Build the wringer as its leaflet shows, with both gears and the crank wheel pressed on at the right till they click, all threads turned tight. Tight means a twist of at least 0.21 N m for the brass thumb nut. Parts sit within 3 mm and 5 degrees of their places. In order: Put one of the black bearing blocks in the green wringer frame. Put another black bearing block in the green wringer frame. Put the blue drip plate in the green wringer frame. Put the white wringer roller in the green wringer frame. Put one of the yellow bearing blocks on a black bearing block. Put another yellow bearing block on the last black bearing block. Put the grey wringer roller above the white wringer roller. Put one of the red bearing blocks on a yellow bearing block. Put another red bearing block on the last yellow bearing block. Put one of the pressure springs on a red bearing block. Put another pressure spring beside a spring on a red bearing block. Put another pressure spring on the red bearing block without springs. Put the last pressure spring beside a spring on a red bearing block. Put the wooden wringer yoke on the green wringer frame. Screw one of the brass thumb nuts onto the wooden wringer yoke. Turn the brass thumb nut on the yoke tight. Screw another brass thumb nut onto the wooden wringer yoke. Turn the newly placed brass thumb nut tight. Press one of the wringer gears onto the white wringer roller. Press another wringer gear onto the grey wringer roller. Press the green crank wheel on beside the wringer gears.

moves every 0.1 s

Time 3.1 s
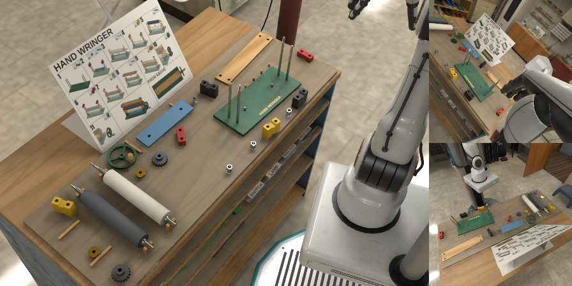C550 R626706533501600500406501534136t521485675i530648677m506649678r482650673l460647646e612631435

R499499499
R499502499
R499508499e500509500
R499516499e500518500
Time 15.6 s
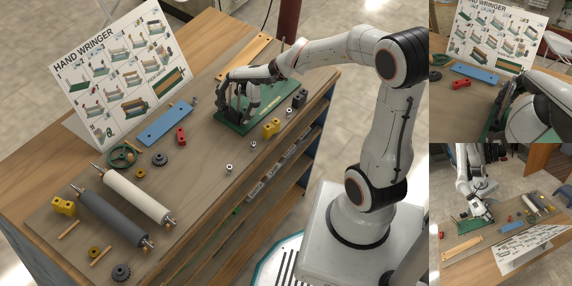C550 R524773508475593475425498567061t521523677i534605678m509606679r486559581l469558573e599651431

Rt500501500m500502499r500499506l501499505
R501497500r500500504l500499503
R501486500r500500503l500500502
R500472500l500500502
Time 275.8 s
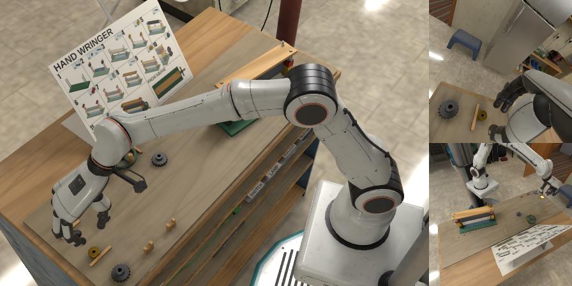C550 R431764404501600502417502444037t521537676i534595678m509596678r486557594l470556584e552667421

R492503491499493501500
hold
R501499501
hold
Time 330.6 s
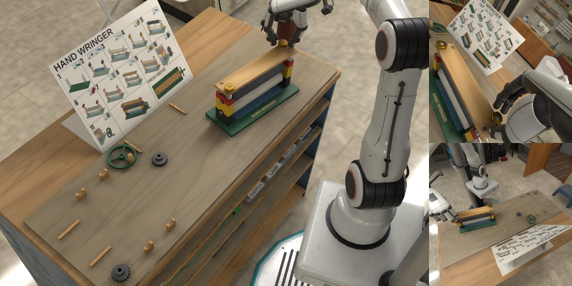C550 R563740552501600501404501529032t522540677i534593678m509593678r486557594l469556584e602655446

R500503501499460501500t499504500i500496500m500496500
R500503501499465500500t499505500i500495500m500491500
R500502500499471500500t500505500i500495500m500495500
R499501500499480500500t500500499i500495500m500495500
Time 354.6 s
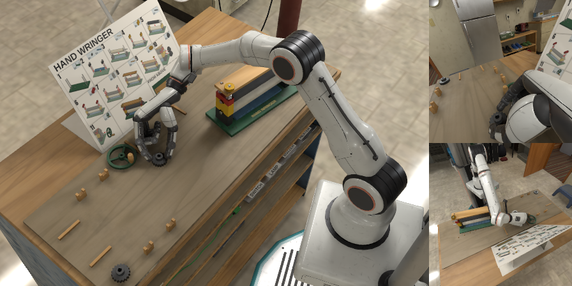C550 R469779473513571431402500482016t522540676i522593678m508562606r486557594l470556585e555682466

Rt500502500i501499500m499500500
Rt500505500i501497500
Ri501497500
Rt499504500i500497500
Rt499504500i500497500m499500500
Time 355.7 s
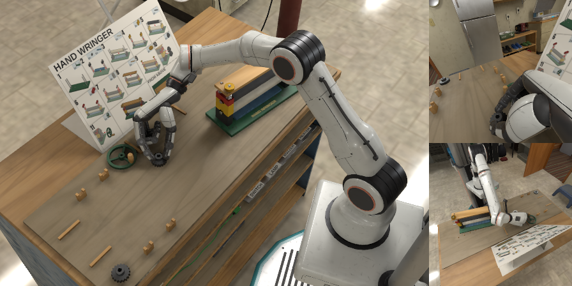C550 R469779473513571431402500482007t522545677i525586678m506562606r486557594l470556585e555682466

Rt500512497i499493497m501500496r500500496l501500496
Rt501515496i500489496m501500495
Rm501500495r500500496l501501496
Ri501487496m501500495r500500496l501501496
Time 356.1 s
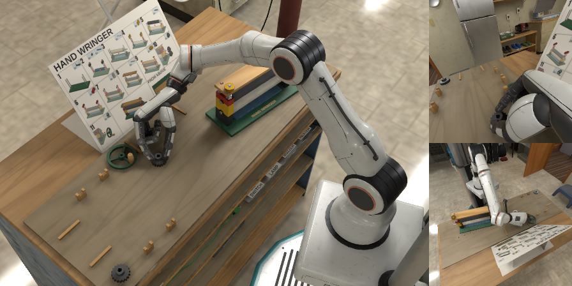C550 R469779473513571431402500482005t522548677i524587678m508562600r486557589l470556580e555682466

Rm501500496r500500496
Ri500487496m501500496r500501496l500501497
Rm501500496r500501496l500501497
hold
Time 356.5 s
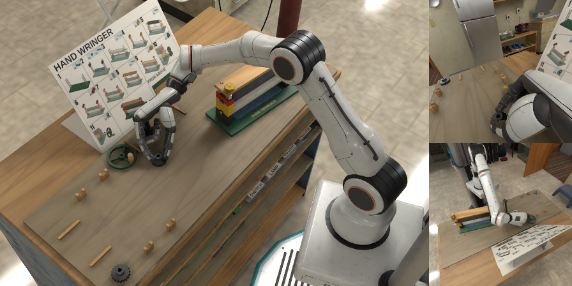C550 R469778472513571431402500482005t522548677i523587678m509562595r487558584l470558576e555682466

R501499500m500500496r499501496l500501497
R501494501m500500496l500501497
R501486501
R502472500500501499500t500512497m500501497r500502498l500501498
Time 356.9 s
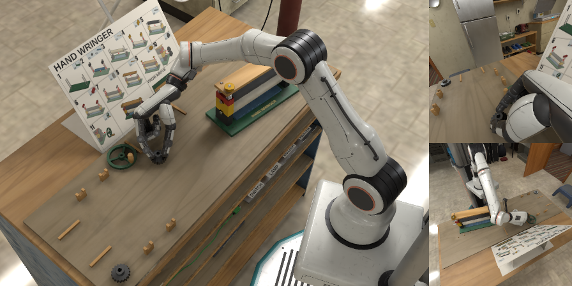C550 R469775473513571431402500482005t522549676i522587678m509562591r486558581l469559573e556681465

R506461500499501498500t500510497i502488496m500502498
R518458501498504495500t500511497i502487496
R531461503496507491500i502486496r499502499
R538463504494508489500
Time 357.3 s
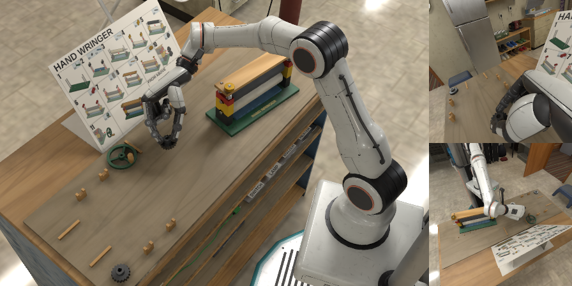C550 R478757473513567427401509490005t521549676i522587678m509564589r486561579l469560572e565671460

R540465504494508487500
R541466504494508487500
R542466504494508487500
R542466504493508487500
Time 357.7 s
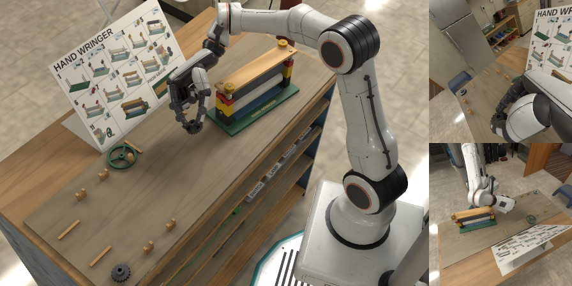C550 R496742474513557419404526503005t521549676i522587678m509564589r485561579l469560572e577662453

R542467504493508486500
R541469505494508486500
R539472507494508487500
R537476509493508487500
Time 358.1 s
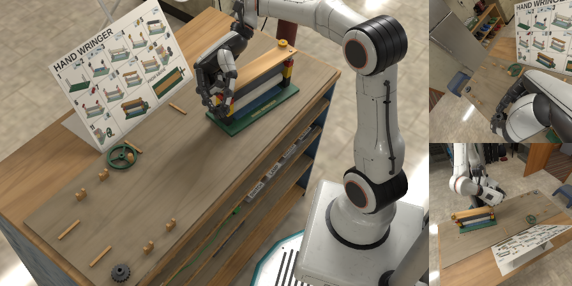C550 R514729476510547413412545514005t521549676i522587678m509564589r485561579l469560572e588656446

R535481510493509487500
R532485512493510487500
R530488513493510487500
R528491514493509487500
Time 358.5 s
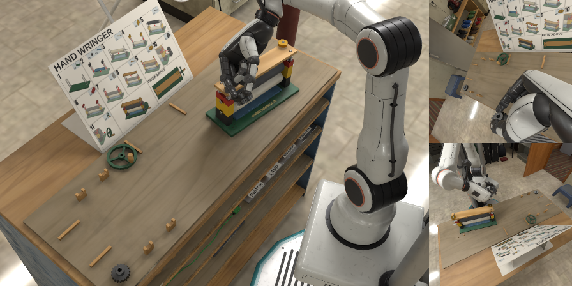C550 R528722481502537407426562523005t521549676i522587678m509564589r485561579l469560572e593654443

R527493515494510487500
R526495515494510487500t499511497
R526496516494511487500
R525498517494511488500
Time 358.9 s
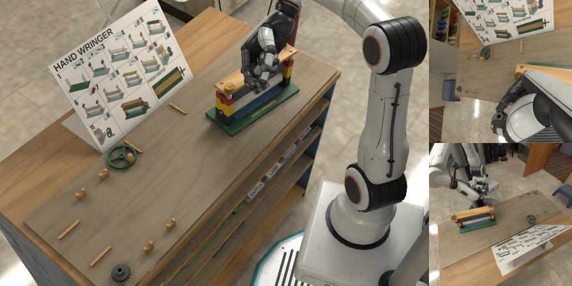C550 R539720488490529405444577529005t520549676i522587679m509564589r485561579l469560572e596654443

R524498517494511488500
R524499517494511488500
R523500517494511488500
R523501517494511487500
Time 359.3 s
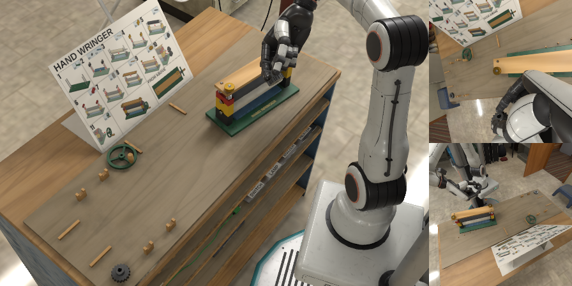C550 R548719495477523406464588531005t519549676i522588679m509564589r485561579l469560572e598655446

R523501517494512487500t502510497i502485495
R524501517494512488500
R523500516494511488500
R523500516494511488500
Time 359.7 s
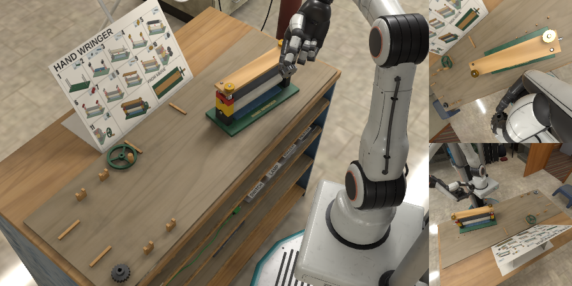C550 R558719503463521409487596527005t520549676i522587678m509564589r485561579l469560572e601656449

R522500516495512488500
R523500517494512488500
R522500516494511488500
R522501516494512488500
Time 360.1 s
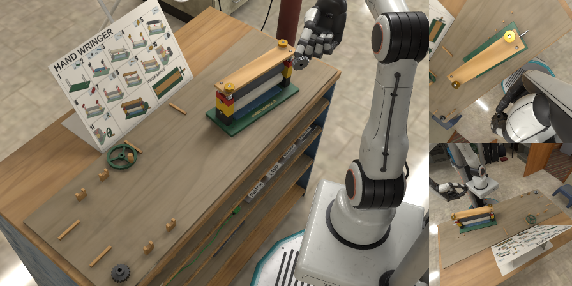C550 R568719511450521416510598519005t520549676i522587678m509564589r485561579l469560572e603657453

R521502517494512488500
R520504517494512488500
R519506517494512488500
R517507517495512489500
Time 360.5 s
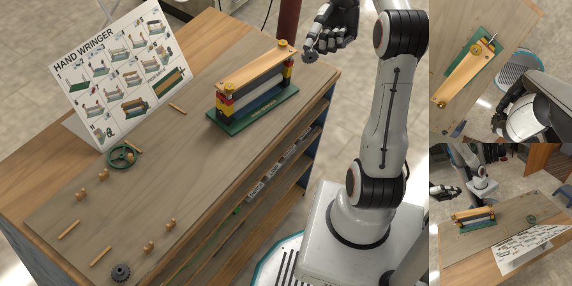C550 R576721519438524426530595506005t521549676i522587678m509564589r485561579l469560572e605660458

R516508518495512489500t502512497i502487496
R515510519495512489500
R514512520495513489500
R512514520495513489500
